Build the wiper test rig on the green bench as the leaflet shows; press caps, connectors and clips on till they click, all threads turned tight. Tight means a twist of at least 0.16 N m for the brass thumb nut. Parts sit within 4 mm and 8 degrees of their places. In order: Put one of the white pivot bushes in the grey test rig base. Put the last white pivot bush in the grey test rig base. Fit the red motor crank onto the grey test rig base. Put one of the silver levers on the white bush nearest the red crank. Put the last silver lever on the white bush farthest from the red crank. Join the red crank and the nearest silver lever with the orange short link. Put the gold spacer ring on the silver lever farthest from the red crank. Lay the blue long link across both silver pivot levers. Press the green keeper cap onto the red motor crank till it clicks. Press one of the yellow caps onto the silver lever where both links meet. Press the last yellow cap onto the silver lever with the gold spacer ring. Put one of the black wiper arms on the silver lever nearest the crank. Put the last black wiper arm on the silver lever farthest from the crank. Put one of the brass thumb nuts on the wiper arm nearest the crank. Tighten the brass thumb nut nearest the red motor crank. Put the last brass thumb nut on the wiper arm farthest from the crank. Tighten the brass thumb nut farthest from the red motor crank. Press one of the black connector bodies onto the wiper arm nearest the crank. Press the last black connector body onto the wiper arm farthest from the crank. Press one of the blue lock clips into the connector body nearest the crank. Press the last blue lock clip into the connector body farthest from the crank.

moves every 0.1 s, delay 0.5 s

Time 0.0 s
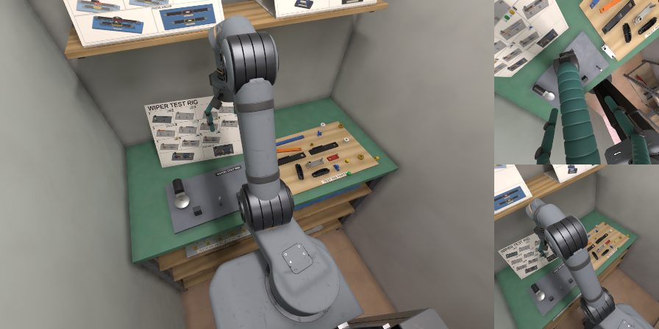C553 R488635397500600501594500534128e501548341

hold
R499500500
R498500499 B500500498
R496500498500499500500 B500500496
R494500497 B501500494
R493500497500498500500 B501500493
R492500497500498500500 B501500491
R490500496500498500500 B500500490
R489500494500498500500 B501500488
R487500493500497500500 B501500486
R486500493500497500500 B501500485
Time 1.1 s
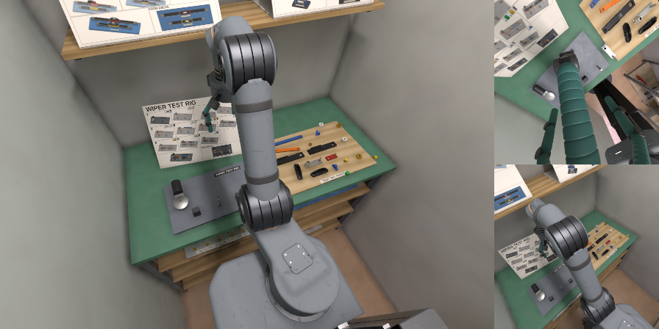C553 R485635396500600501593500536128e500548340

R485500493500497500500 B501500484
R484500492500496500500 B502500482
R483500490500496500500 B502500481
R482500490500496500500 B501500480
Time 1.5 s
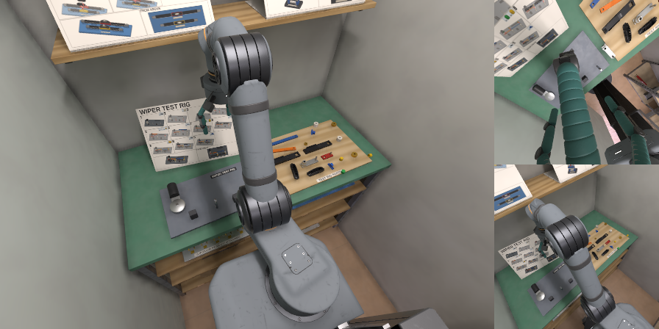C553 R480635394500600501592500539128e498548339

R482500489500496500500 B501500479
R481500488500496500500 B502501478
R481500488499495500500 B502501478
R480500487499495500500 B502500477
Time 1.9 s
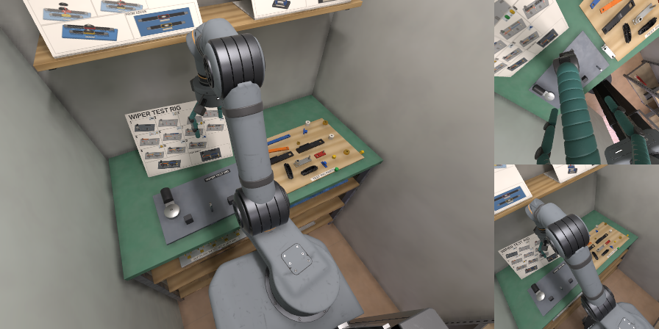C553 R473636390500600501590500544128e494547336

R481500487500495500500 B502500476
R481500486500496501500 B502500476
R480500485500495501500 B502500476
R480500485500495500500 B502501476
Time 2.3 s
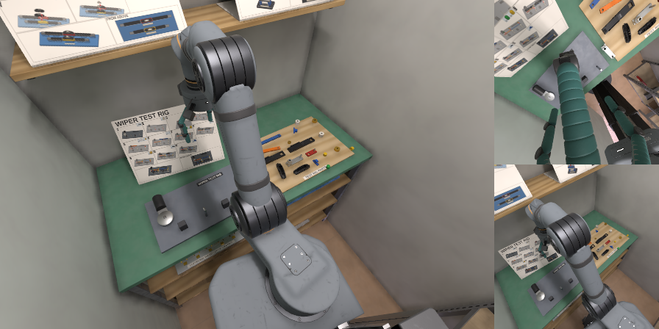C553 R466635386500600501587500549128e491547333

R481500485500495500500 B501501476
R481500485500495500500 B501500476
R483500485500496500500 B502500477
R484500485500496500500 B502501477
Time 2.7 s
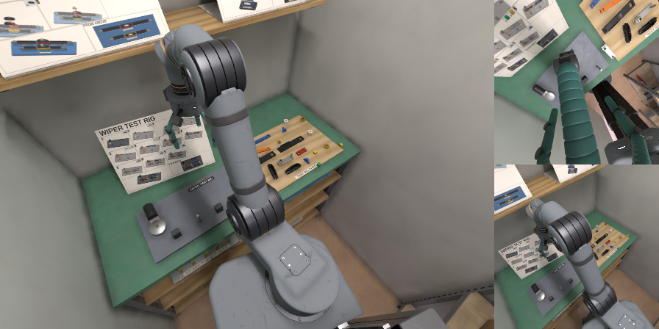C553 R456635379499600501583500556128e486547330

R483500485500495500500 B502501478
R483500484500495500500 B502500478
R486500485500496500500 B501500479
R487500487499496500500 B501501480
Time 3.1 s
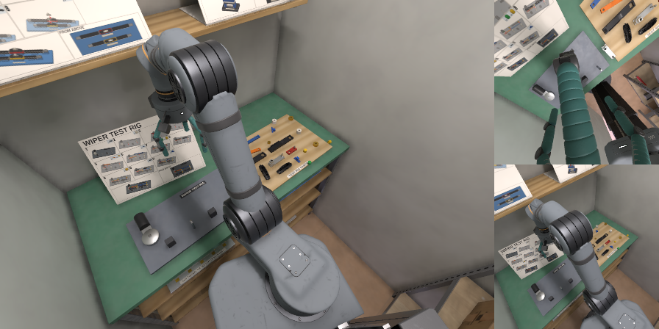C553 R448635372499600501579500562128e482546326

R487500486499496500500 B501501481
R487500487500497500500 B501500483
R489500488500497500500 B501500484
R491500489500497500500 B501501485
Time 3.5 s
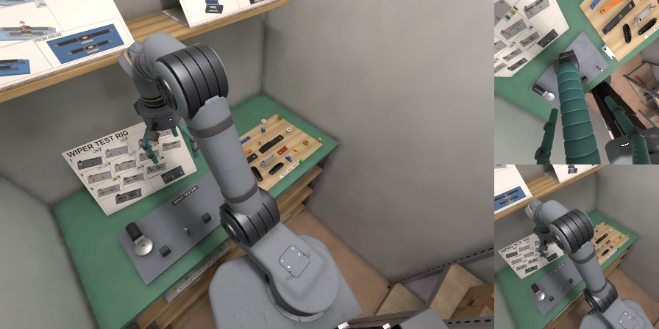C553 R441636365499600501574500567128e479546322

R492500490500497500500 B501501486
R491500491 B501500488
R493500493500498500500 B501500490
R496500494 B501500491
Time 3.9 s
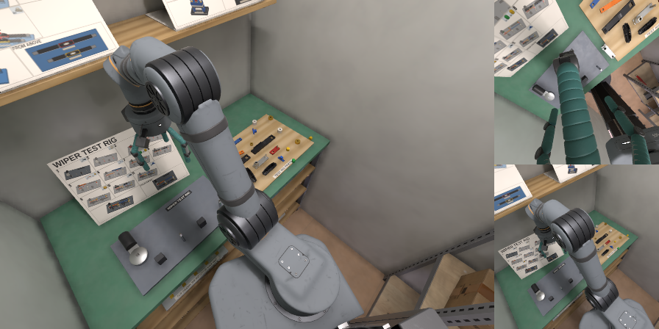C553 R436635360500600501571500571128e477546320

R496500495500499500500 B500500493
R497500496500499500500 B500501495
R498500497500499500500 B500500497
R498500498
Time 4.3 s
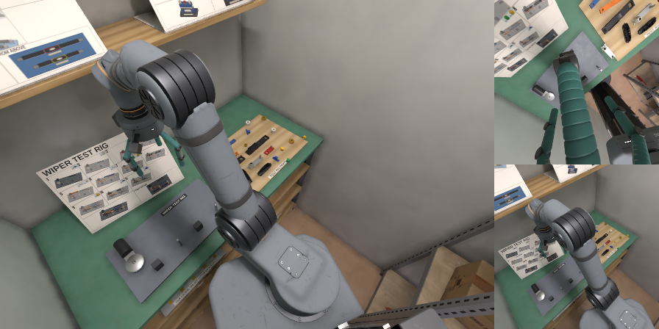C553 R432635356500600501568500574128e475546317

hold
hold
R500500500
hold
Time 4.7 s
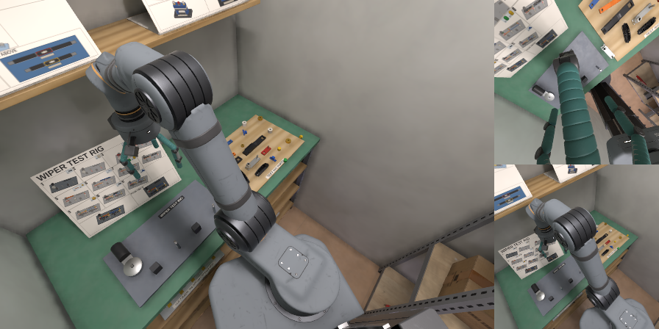C553 R431635354500600501567500574128e474546317

hold
R500501500
R500504500e500504500
R500511499e500511500
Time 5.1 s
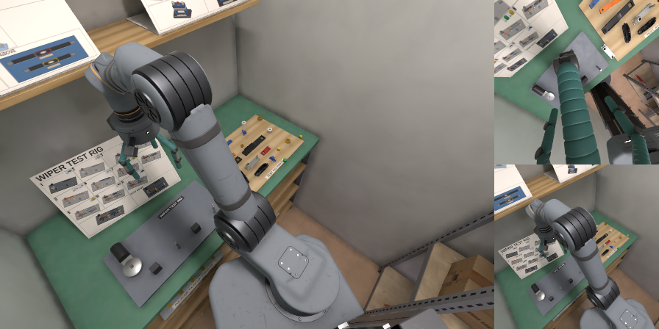C553 R431635354500600501567500575128e474546317

R500517500e500518500
R500522500e500521500
R500527500e499522501
R500525500e499521501
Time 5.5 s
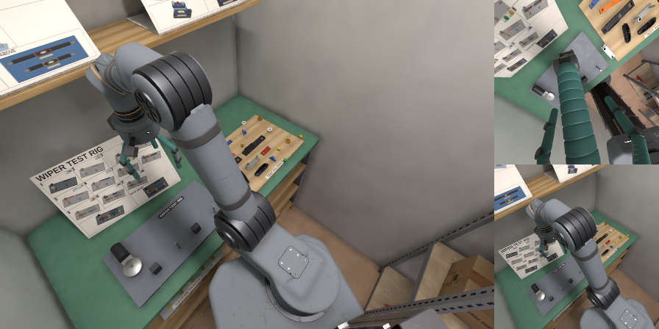C553 R431636354500600501567500575128e474546317

R499521500e500520500
R499519500e500520499
R500519500e500520499
R500520500e501520500
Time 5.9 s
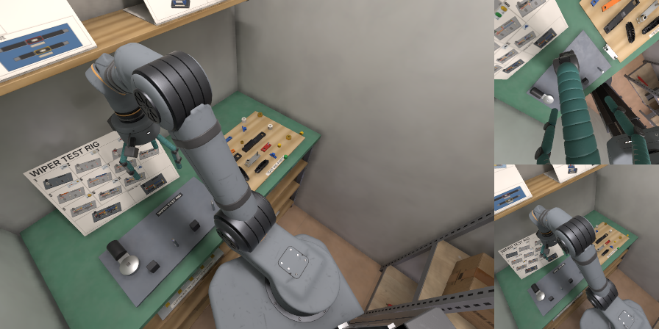C553 R431637354500600501567500575128e474546317

R500519500e501520500
R500520500e500521500
R500520500e500521500
R500521500e500521500
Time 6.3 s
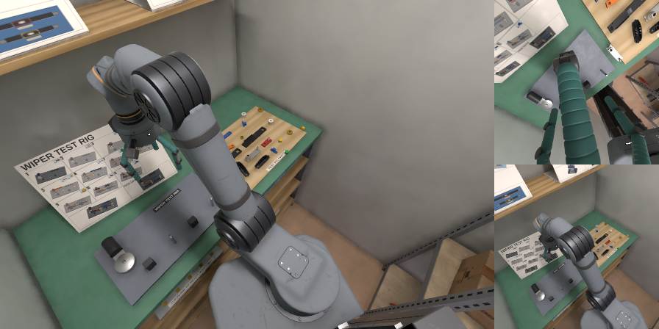C553 R431637354500600501567500575128e473546317

R500521500e500521500
R500518500e501520499
R500511500e501517499
R500504500
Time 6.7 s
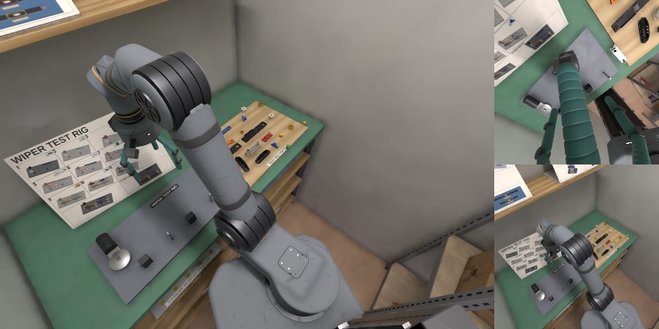C553 R431637354500600501567500575128e474546317

hold
hold
hold
hold
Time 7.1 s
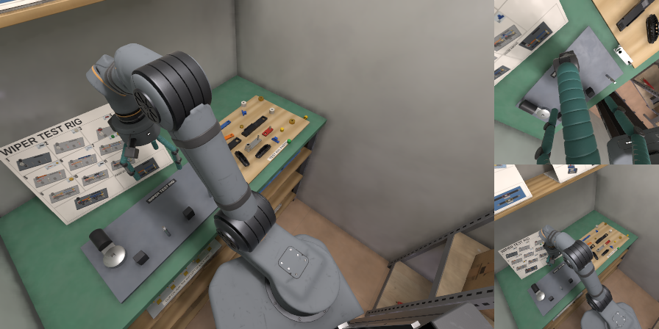C553 R431636354499600501566500575128e474546316

R505502505501501500460
R511503513501501500460
R521505524502502500460
R529507533504503500460
R533508538505504500460
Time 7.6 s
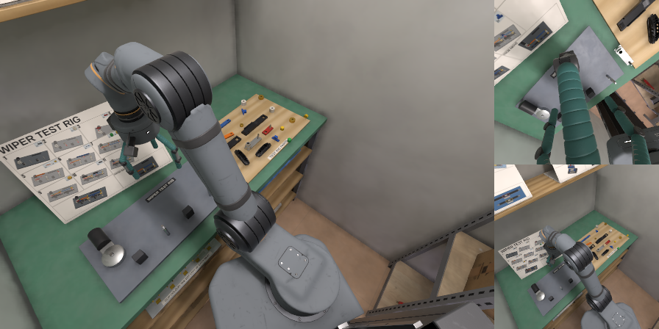C553 R431635354500600501567500575128e474546316

R535508540505504500460
R536508540505504500460
R536509541505505500460
R535509541505505500462
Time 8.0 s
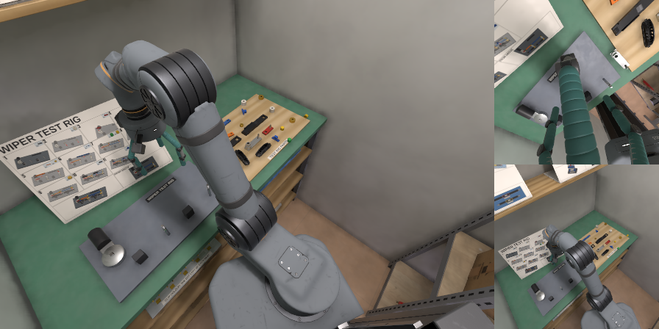C553 R436637360500600503568498573117e476546319

R535509540505504500500
R535508540505504500500
R535508541505504500500
R535508541506504500500
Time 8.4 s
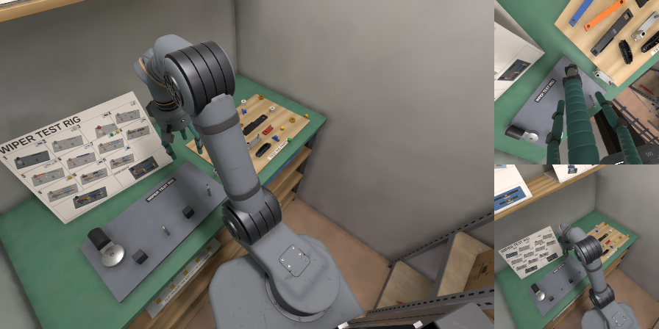C553 R453641379500599511573493568077e485546327

R536509541506504500500
R535509540506504501500
R535508540505504501500
R535508541505504501500
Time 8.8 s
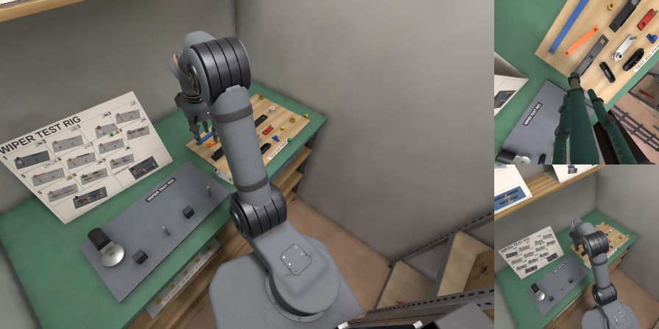C553 R466644394501599516577489563045e490548334

R536509541506504501500
R536509541506504501500
R535508541506504501500
R535508541506504501500
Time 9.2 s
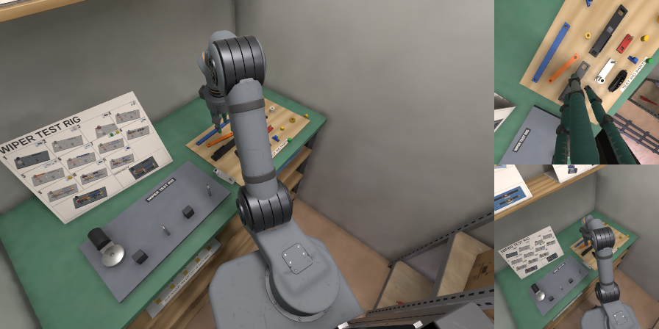C553 R484649414502597524581484557044e499553347

R535508541506504501500
R535508541506504501500
R534508541506504501500
R534509541506504501500
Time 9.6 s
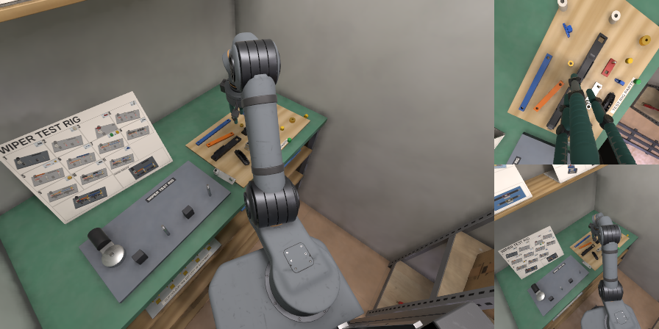C553 R500652432502595531584481550044e508559358

R533509540506503501500
R529510534505503501500
R522512527505503502500
R511512516
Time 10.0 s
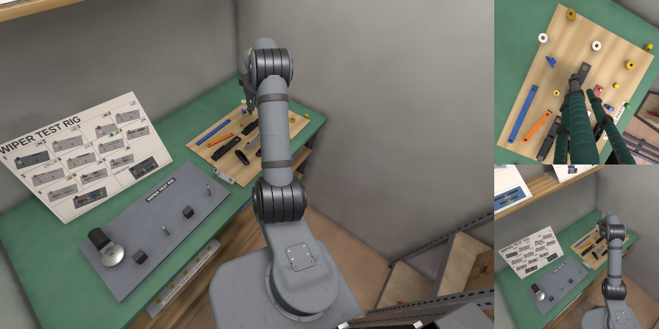C553 R516656450503592538588479543044e517569368

R503511507
R498507502
hold
hold
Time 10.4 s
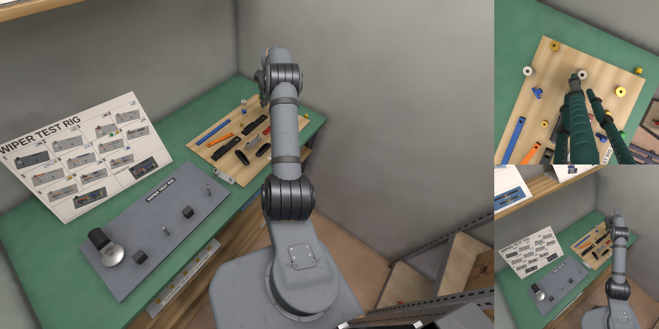C553 R530660465504590543590478537044e526583376

hold
hold
hold
R500500500
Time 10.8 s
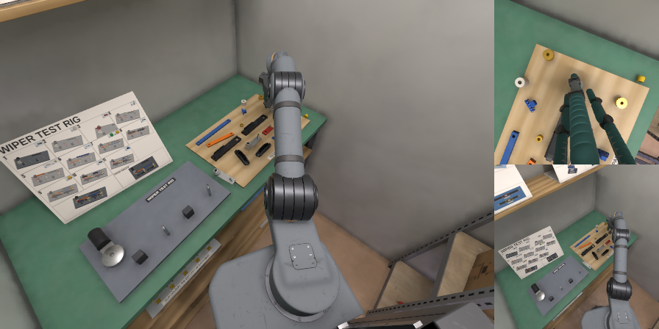C553 R532664468504589545591478536044e527586377

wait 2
R502504503500500499500
R504508506
R504512508
R503514509
R501512508
R500509505
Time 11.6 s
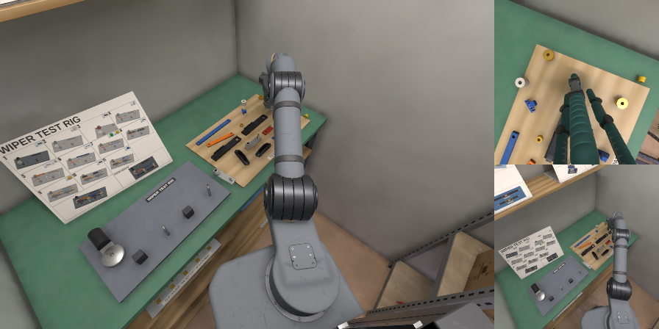C553 R532664469504589546591478536044e527587378

hold
R500501501
hold
hold
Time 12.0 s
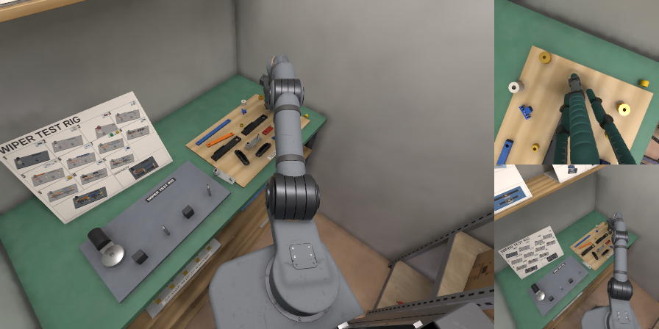C553 R533669472505589545590477536044e528594380

R500500501500500500460
R500500500500500500460
R500500500500500500460
R500500500500500500461
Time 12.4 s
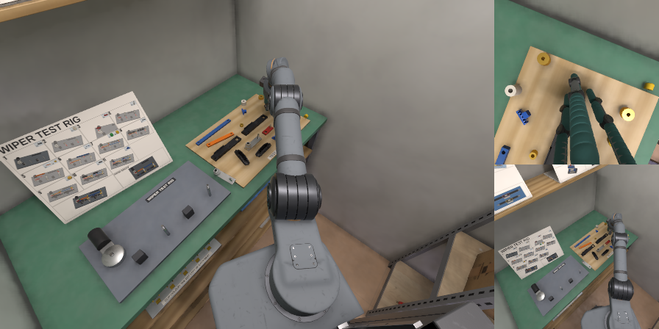C553 R534671473504589546590477536044e528598381

hold
hold
hold
hold
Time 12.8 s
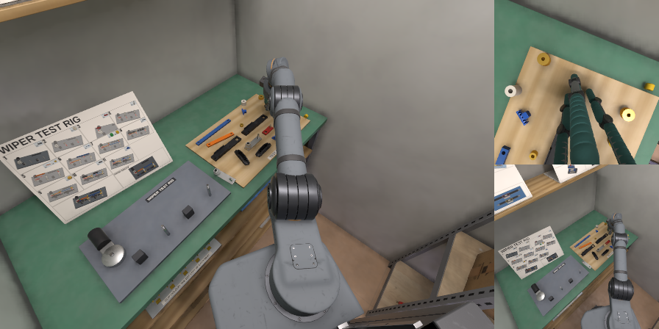C553 R534671473504589546590477536039e528598381

hold
hold
R500492500
R498484497
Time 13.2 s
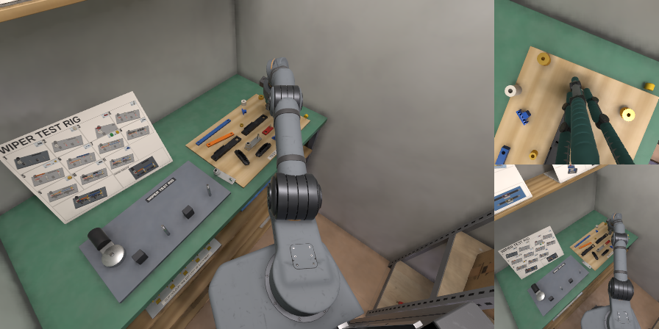C553 R534671473504589546590477536029e528598381

R491481486e487466489
R484481474500501500500
R476485462
R473491454499501500500
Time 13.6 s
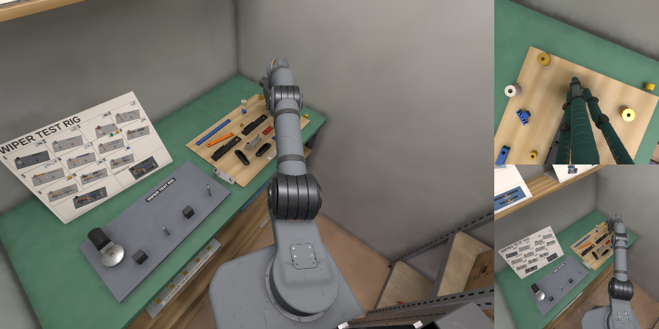C553 R534671473504589545590477536029e528597381

R472495451
R472495451498502500500
R471495452
R471495452498501500500
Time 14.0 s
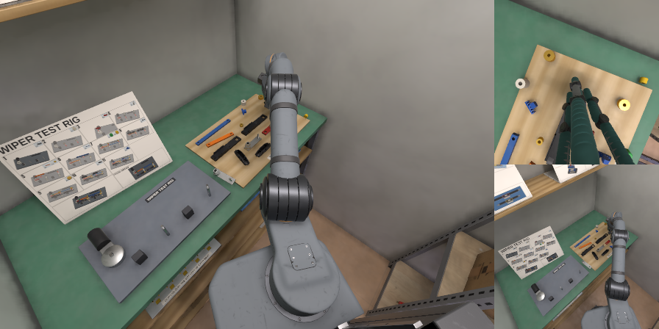C553 R530664467504588547591477536029e523584376

R472495452
R473495452498501500500
R472495453
R472495453499502500500
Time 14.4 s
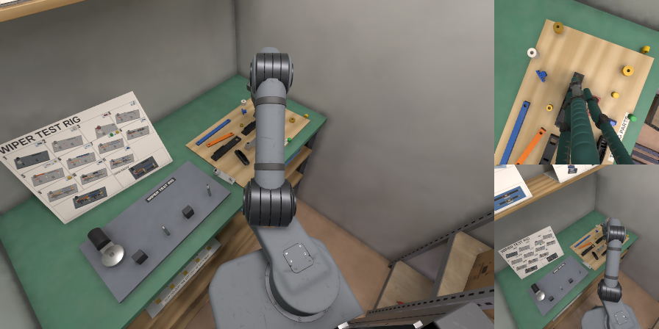C553 R516660445504588547591477534029e510563358

R472495452
R472494452499501500500
R472494453
R472495454499501500500
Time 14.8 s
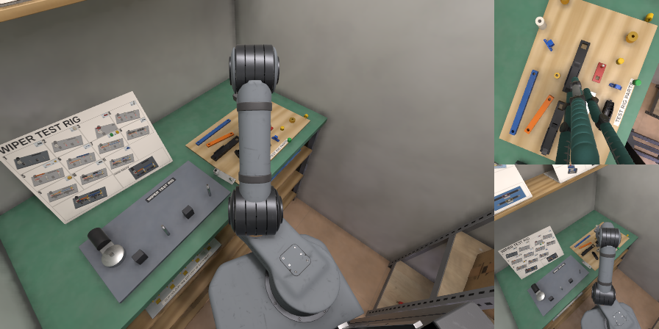C553 R506658427504589546592478533029e503555347

R472495453499502500500
R472494453
R472494453499501499500
R472495453
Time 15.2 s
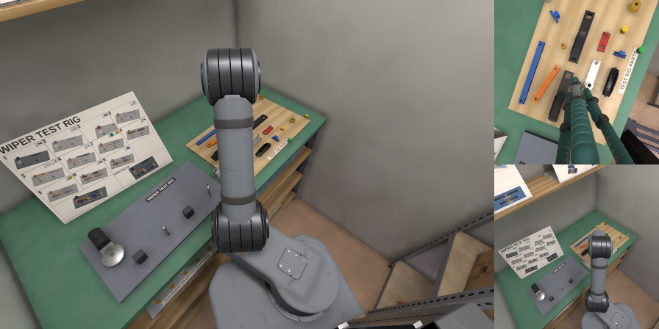C553 R492655403504589546592479532029e491548325

R472495454499502500500
R473495454
R473495454
R472495453
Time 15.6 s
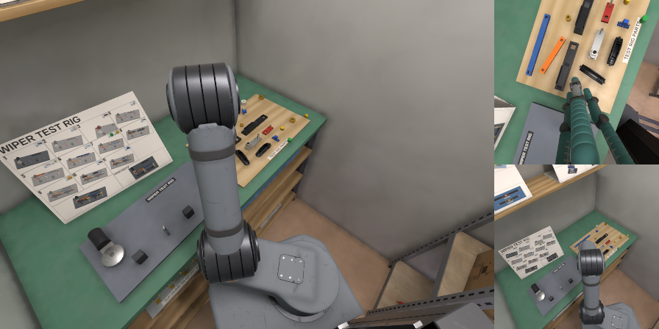C553 R481653385504589546593480531029e485546310

R472494453500501500500
R472495453
R472495453499501500500
R473495453
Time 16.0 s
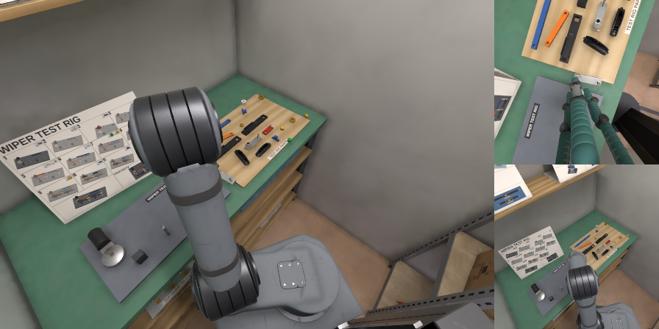C553 R468650364505589545594480529029e480544291

R472495454499501501500
R473496456e496498482
R478500463e494498489
R484505473499501500500e492500494
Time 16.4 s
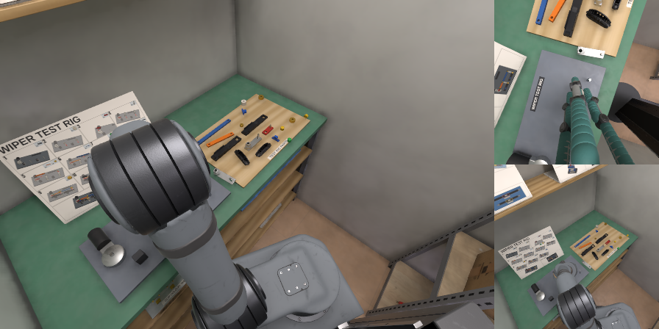C553 R456648344505589545594480528029e478542275

R491510485e490502500
R496512494e492502504
R499508499
hold
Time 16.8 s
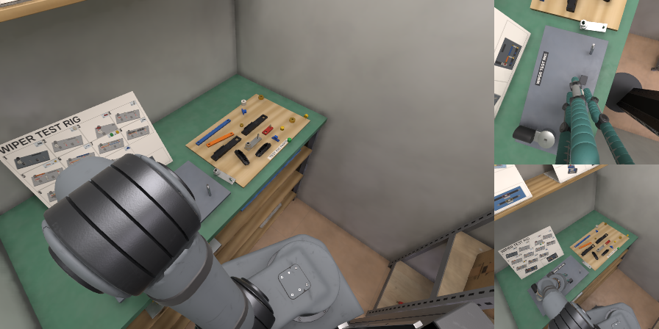C553 R442645321505589545594481527029e476541263

hold
hold
hold
hold
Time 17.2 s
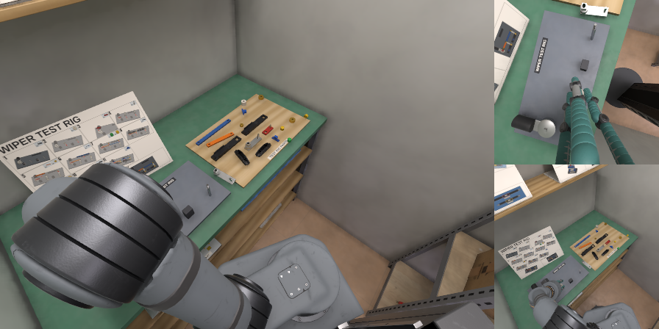C553 R439649315506589545595481526029e473542263

hold
R496505499500500501500
R493511498500500502500
R494515499
R498516499500499501500
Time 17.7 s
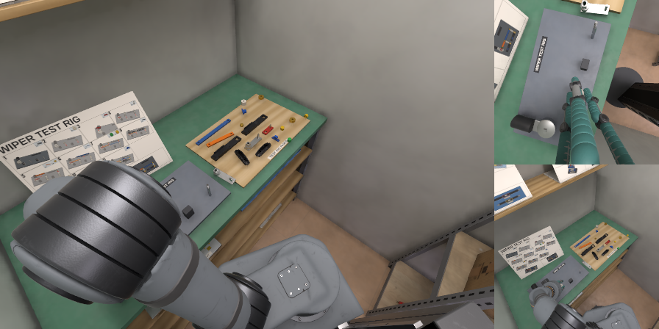C553 R439649315505590544595481526029e473542263

R500514500
R500512500
R500507500
hold
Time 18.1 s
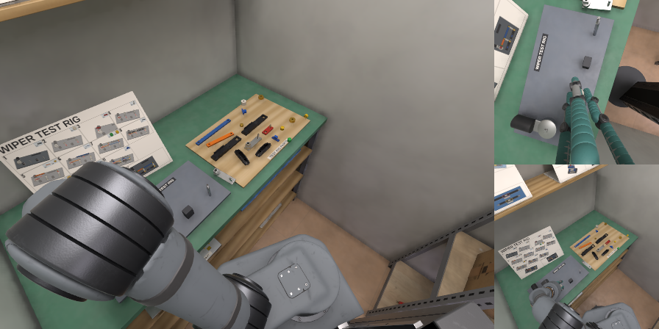C553 R437653315504590544595483526029e471543264

hold
R500506500
R500514500
R500522500
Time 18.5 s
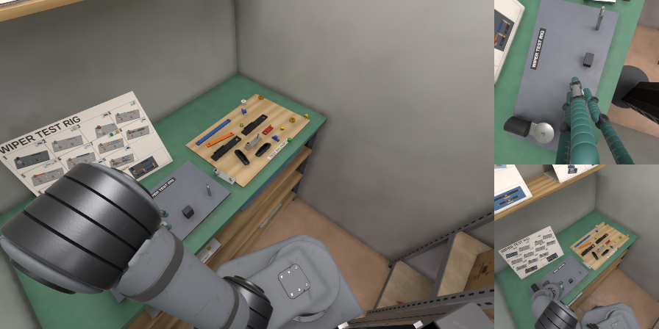C553 R437659315503590544595483527028e467545266

R500525501e482512510
R500521501e484510510
R500514501
R500507501
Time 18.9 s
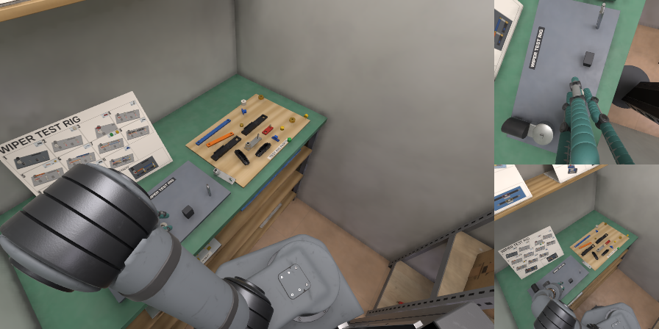C553 R437661315503590544595483527029e466546266

R500502501500500500511
R500502501500500500500
hold
hold
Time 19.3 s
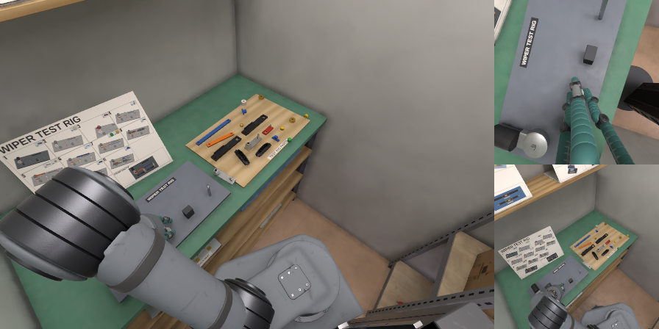C553 R437671315504589545595483527029e458552269

R500499499
hold
hold
hold
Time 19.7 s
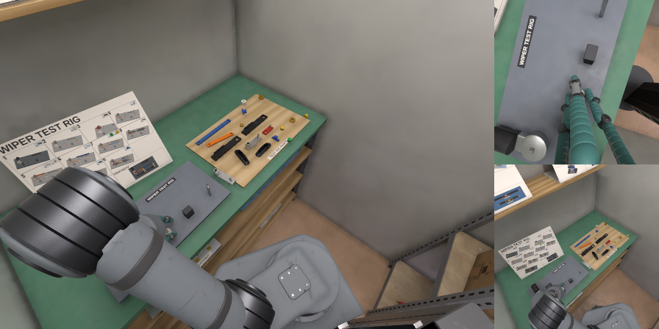C553 R437671315503590544595483527040e458552270

R500493500
R501484501
R503472505501501500500
R507463512502501499504
R514466525503500498500
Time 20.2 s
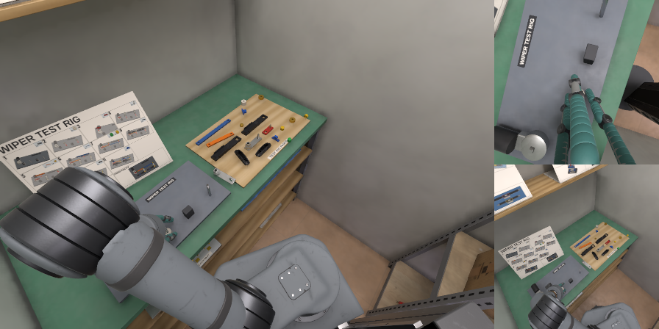C553 R437671315503590544595483527040e458552269

R520476537504500498500
R524483545504501498500
R525487547504501498500
R525488547505501498500
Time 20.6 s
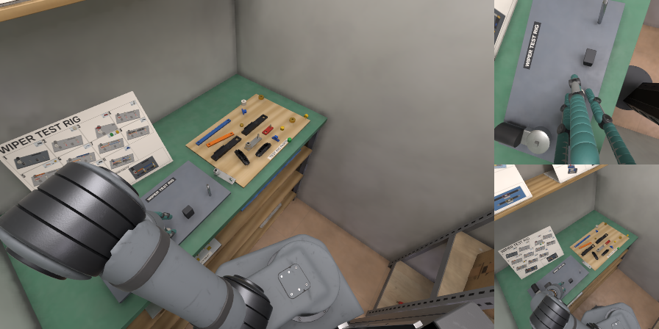C553 R437664316503589545595483526040e462548268

R525488546505501498500
R522489541504501499500
R518491534503501499500
R512494523503500499500
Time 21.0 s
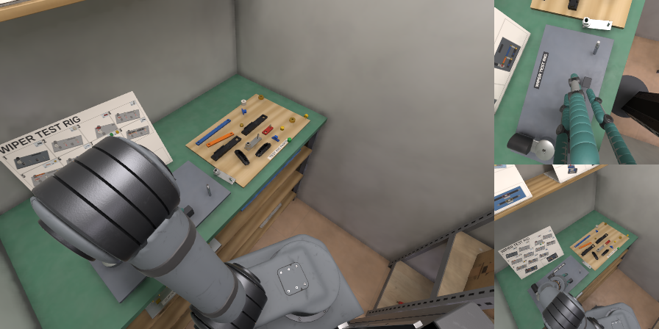C553 R447652332506586550595479525044e473542274

R507496514
R504498506
hold
hold
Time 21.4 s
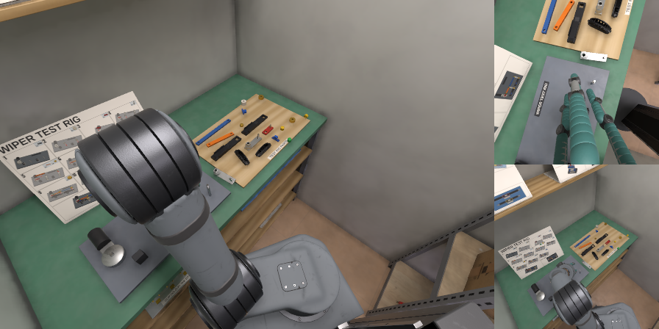C553 R456648349508584554594476523044e476542280

hold
hold
hold
R499500502
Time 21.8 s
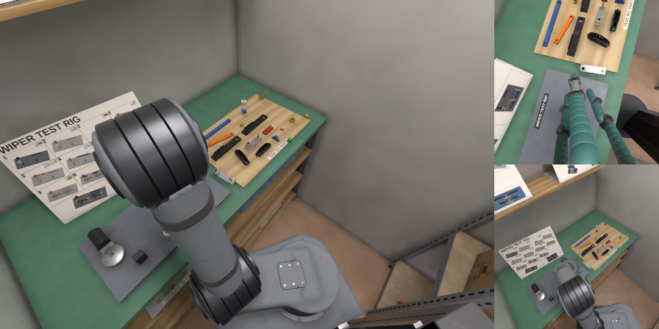C553 R460646357509582556594475522044e477541283

R498499506501500500500
R497499513
R495499521501500500500
R493499528502500500500
